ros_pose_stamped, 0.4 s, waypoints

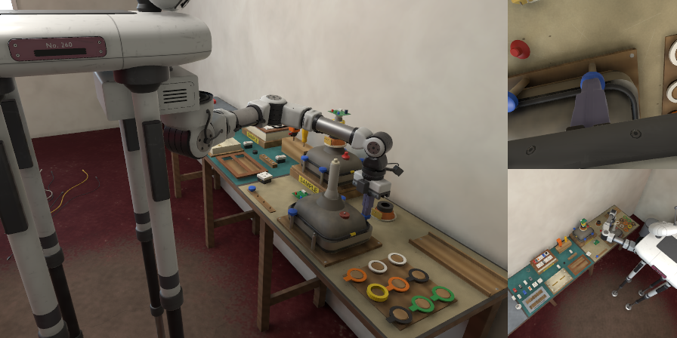R 743 -173 872, -1 -1 -100, 0 -100 1, 0. Base. Camera -27 -864 1470, 42 80 -43, 89 -46 2
pose: {position: {x: 0.7425, y: -0.1727, z: 0.8719}, orientation: {x: 1.000, y: 0.002, z: -0.003, w: 0.004}}
gripper: {position: 0.0000}
base: {forward: 0.0000, left: 0.0000, turn_left: 0.000}

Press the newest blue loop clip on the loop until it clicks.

pose: {position: {x: 0.7427, y: -0.1726, z: 0.8725}, orientation: {x: 1.000, y: 0.002, z: -0.009, w: 0.003}}
gripper: {position: 0.0002}
base: {forward: 0.0001, left: -0.0001, turn_left: 0.000}
